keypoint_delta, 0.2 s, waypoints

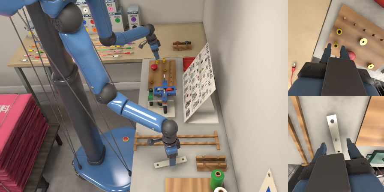R 25 1117 716, 0 100 0, 19 0 -98, 68. L -14 1103 1539, 17 99 4, 21 0 -98, 32. Base. Camera 1175, -6 69 72, 100 9 0

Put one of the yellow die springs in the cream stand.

R500500500 L501517500 B500500500
